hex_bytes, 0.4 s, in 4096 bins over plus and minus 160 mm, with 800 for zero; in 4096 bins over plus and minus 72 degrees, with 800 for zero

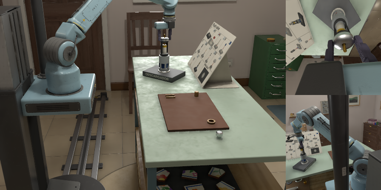R 136 393 1730, 0 100 0, -95 0 -30, 47. Base. Camera 612, 0 39 92, 100 1 0

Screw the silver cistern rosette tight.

89D83C8057FF7FCBA55AC800800800
